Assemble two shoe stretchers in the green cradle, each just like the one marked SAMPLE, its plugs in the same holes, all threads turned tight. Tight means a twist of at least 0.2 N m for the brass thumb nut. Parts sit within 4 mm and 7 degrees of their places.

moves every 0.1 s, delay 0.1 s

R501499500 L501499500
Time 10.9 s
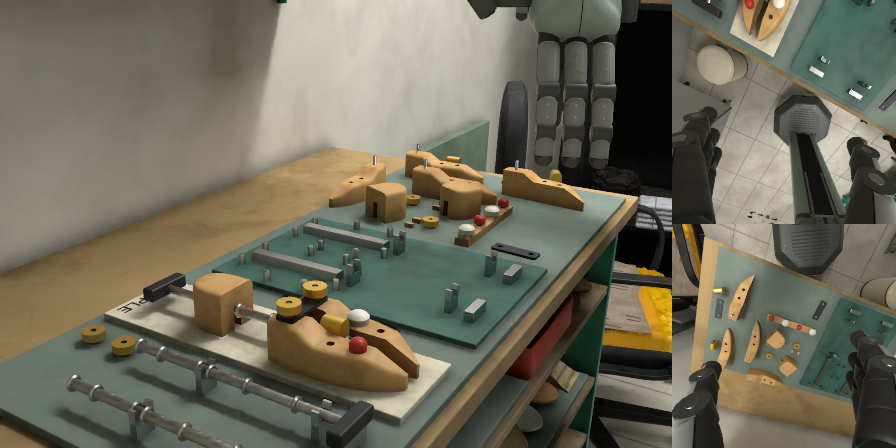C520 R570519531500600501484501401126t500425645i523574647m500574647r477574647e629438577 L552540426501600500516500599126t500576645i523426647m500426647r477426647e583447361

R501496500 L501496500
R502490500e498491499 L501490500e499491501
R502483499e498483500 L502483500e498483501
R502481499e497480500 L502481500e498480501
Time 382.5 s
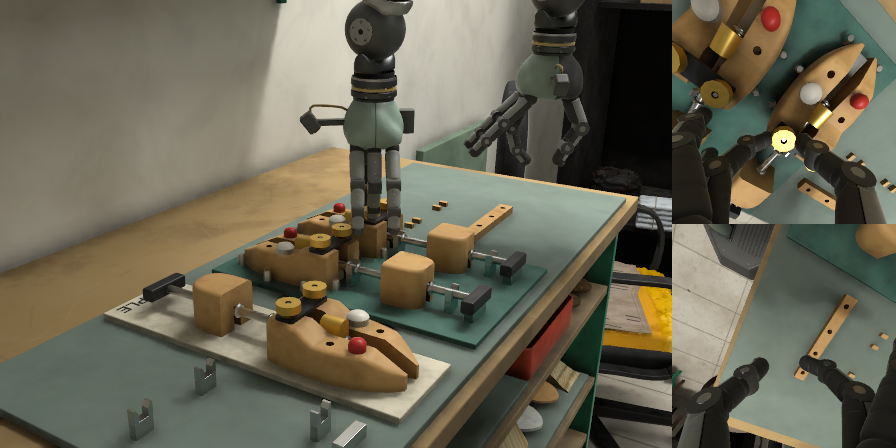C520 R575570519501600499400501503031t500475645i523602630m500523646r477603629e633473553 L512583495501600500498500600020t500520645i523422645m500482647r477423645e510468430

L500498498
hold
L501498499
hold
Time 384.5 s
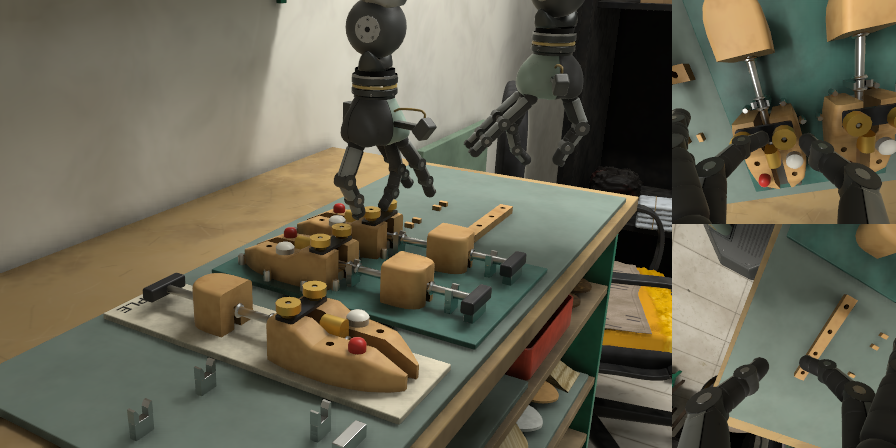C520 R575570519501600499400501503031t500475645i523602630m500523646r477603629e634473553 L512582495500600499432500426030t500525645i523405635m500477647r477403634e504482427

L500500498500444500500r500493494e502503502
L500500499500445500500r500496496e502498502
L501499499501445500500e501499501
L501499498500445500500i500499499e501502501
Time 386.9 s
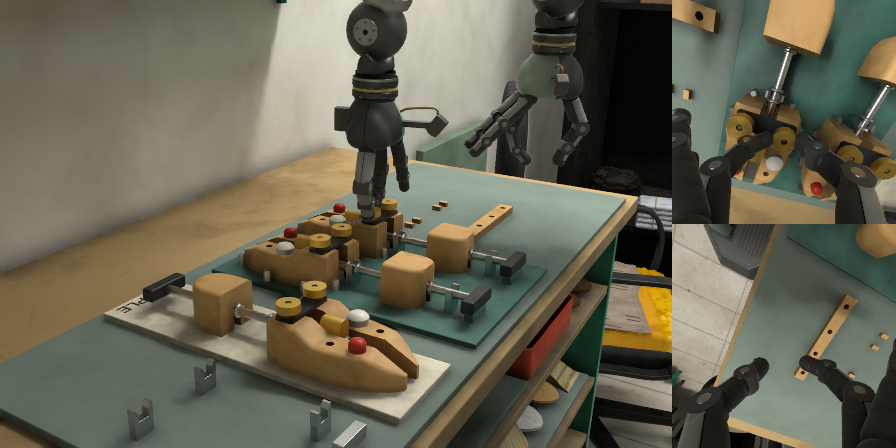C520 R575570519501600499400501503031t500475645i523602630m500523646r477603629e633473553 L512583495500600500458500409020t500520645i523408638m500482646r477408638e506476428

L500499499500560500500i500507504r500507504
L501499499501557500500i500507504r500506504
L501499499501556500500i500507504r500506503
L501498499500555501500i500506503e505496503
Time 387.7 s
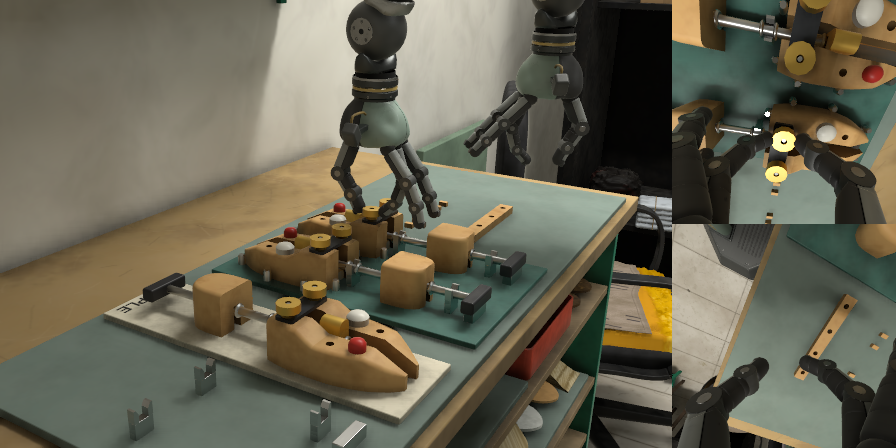C520 R575570519501600499400501503031t500475645i523602630m500523646r477603629e633473553 L512583495501600500416501555020t500519645i523422645m500482646r477420644e511467431

L500498498500556501500e500503501
L501499499500551501500e500504501
L501499499500544500500e498507500
L500498499500529500500
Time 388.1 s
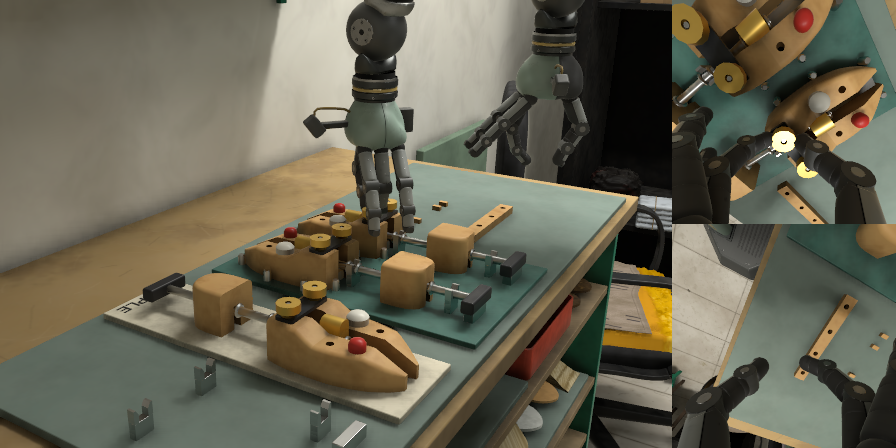C520 R575570519501600499400501503031t500475645i523602630m500523646r477603629e633473553 L512583495500600500480500598020t500519645i523423645m500482646r477422645e511467431

L500499498500512500500e498504499
hold
hold
Lt500489496r500501500
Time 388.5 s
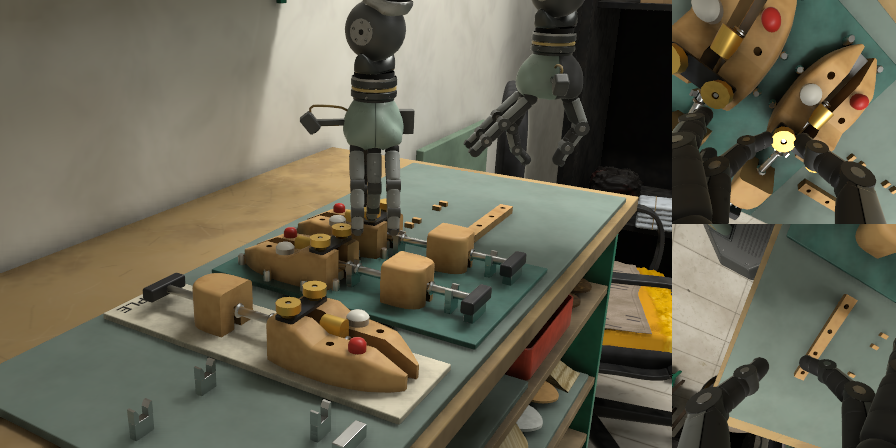C520 R575570519501600499400501503031t500475645i523602630m500523646r477603629e633473553 L512583495501600500498500600020t500519645i523423645m500482646r477422645e510469430

L501499499500497500500t500495499m500508498
L501499499500491500500t500501500m500500501r500499500e496510499
L501498498500473500500m500499500r500499500
L500498498500455500500t500501500
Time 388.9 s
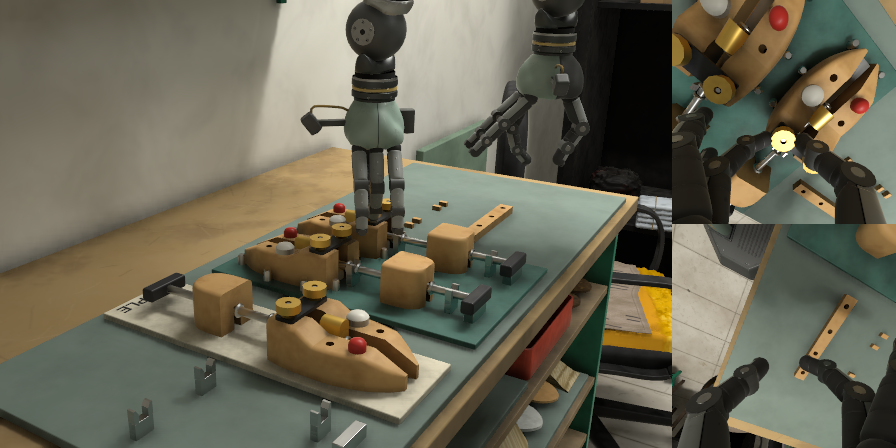C520 R575570519501600499400501503031t500475645i523602630m500523646r477603629e633473553 L512583495500600500487501599022t500520645i523423645m500481647r477421645e509470430

L500498498500446500500t500501500m500500499
L500498498500444500500m500499499
L500499498500443500500t500503499m500497499
L500499498500444500500e496513498
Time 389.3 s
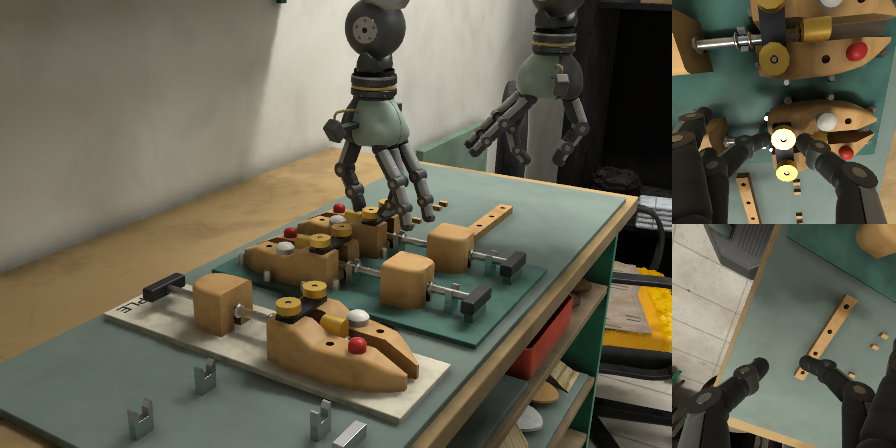C520 R575570519501600499400501503031t500475645i523602630m500523646r477603629e633473553 L512582495501600500419501559025t500522645i523423645m500479647r477421645e505477428

L500499498500445501500t500503500i500494497m500498500r500495497
L501499498500444501500i500487493r500486492e500510501
L501500498500444500500i500486492e500505501
L500499498500444500500i500483490r500487492e500502501
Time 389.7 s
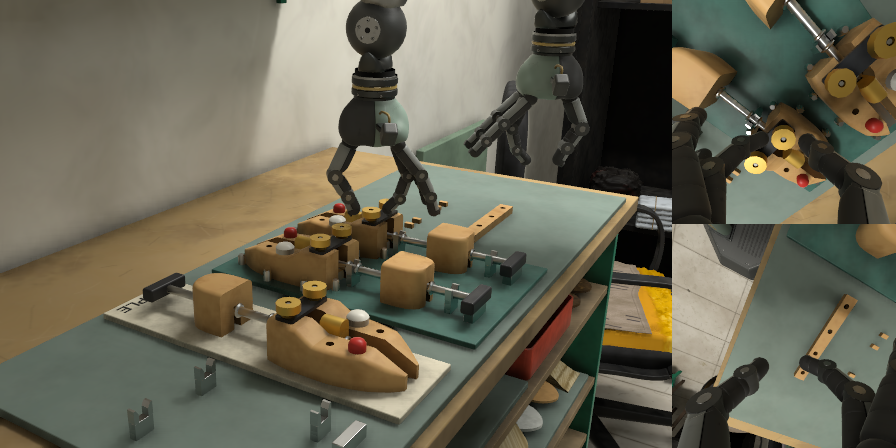C520 R575570519501600499400501503031t500475645i523602630m500523646r477603629e633473553 L512582495500600500402500481030t500524645i523415641m500477646r477414641e503482427

L500499498500443500500i500486491r500489492e502501502
L501499498500444500500r500490492e502497502
L501499499501445500500i500495496e501500501
L500499499501445500500e501503501
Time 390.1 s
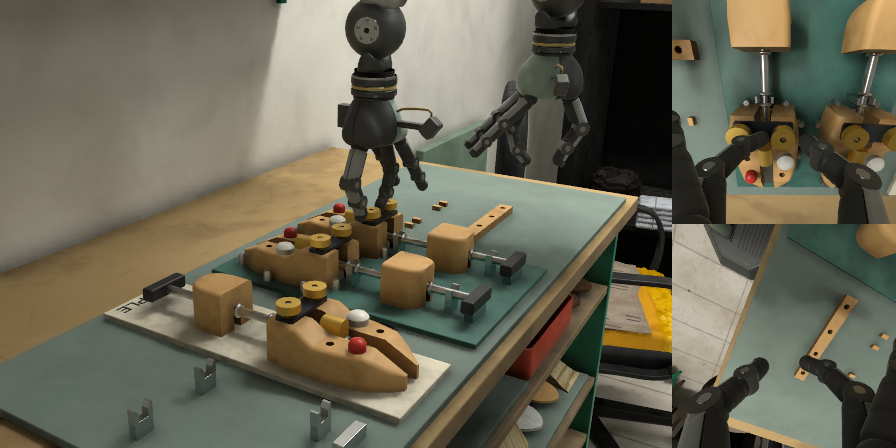C520 R575570519501600499400501503031t500475645i523602630m500523646r477603629e634473553 L512582495500600499449500414030t500525645i523400631m500477646r477401632e504482427

L500500498500444500500i500498498r500498498e500502501
L500499498500444500500e503501503
L501500498500444500500e503501503
L501501498500446500500i500497497
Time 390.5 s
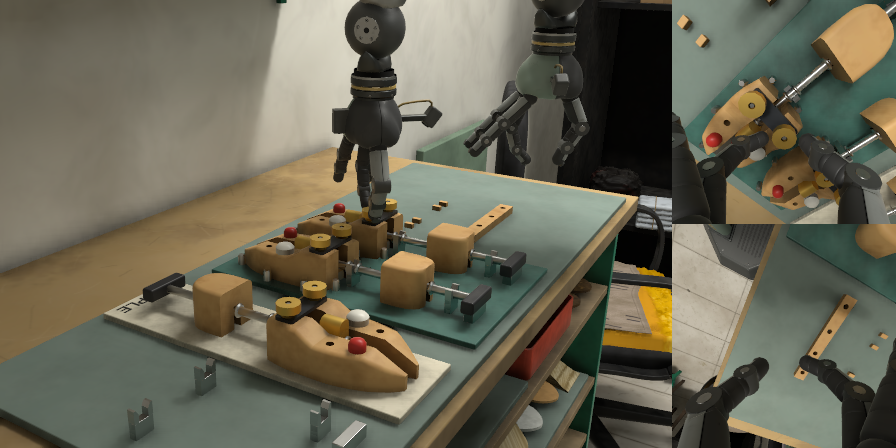C520 R575570519501600499400501503031t500475645i523602630m500523646r477603629e633473553 L512582495500600499530499405030t500525645i523399631m500477646r477398629e504482427

L501500498501453500500i500497497
L500501498501461500500
L500500498500478500500e501505502
hold
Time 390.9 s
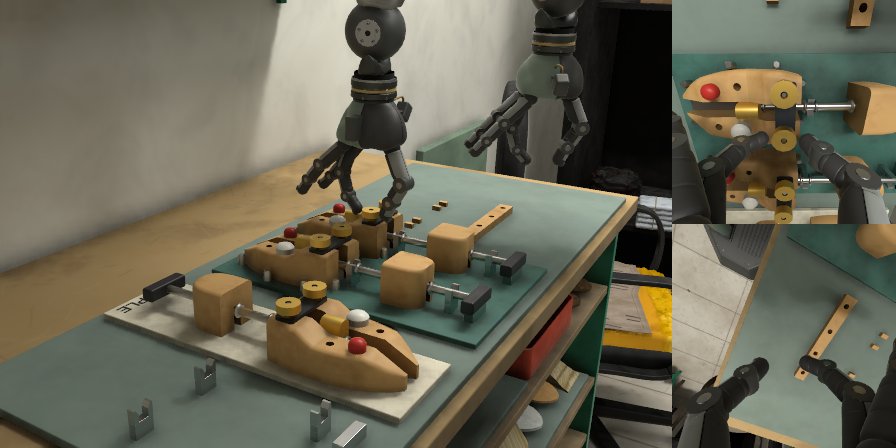C520 R575570519501600499400501503031t500475645i523602630m500523646r477603629e634473553 L512583495501600500581499442030t500525645i523400631m500477646r477398629e502487426

L501499499500499500500
hold
Lt500498500i500498498m500501500
L501499499500502500500t500494500m500505500
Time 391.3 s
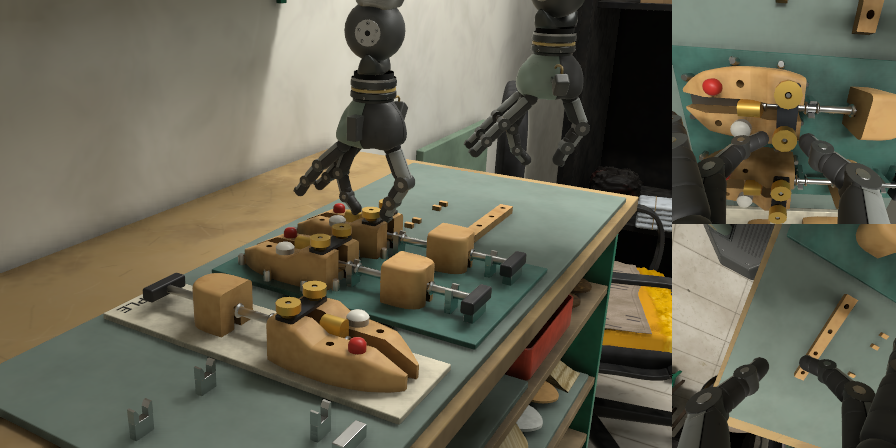C520 R575570519501600499400501503031t500475645i523602630m500523646r477603629e633473553 L512583495501600499583499444030t500525645i523400631m500477646r477398629e503486426

L502499499501503500500
L502499499501505500500t500494500i500497497m500505500
L501499499500508500500t500499500m500501500
L500499499500516500500t500496498i500497498m500506498r500500501
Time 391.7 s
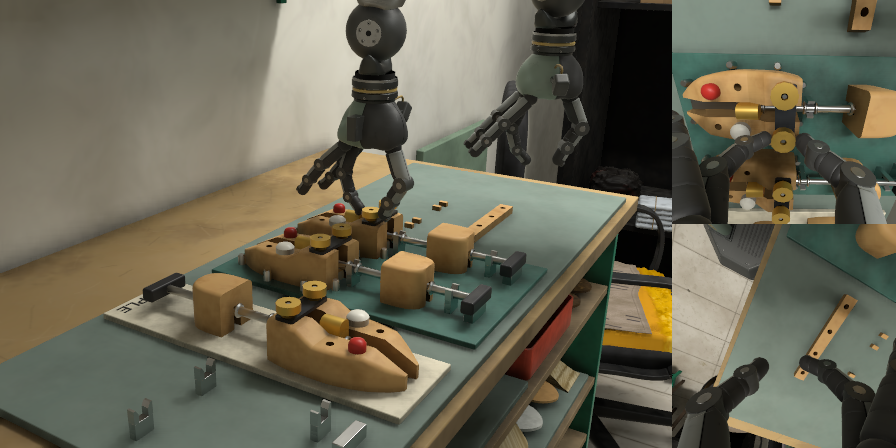C520 R575570519501600499400501503031t500475645i523602630m500523646r477603629e633473553 L512583495501600500579499439023t500520646i523401632m500480647r477398629e503486426

L500499499500526501500t500492497i500501500m500513496r500503503
L500499498500540501500t500488496i500504503m500517494r500506505e503488503
L500499498500552500500t500489496i500506505m500515494r500506505
L500498499500557500500t500488496i500506505m500515495r500506505
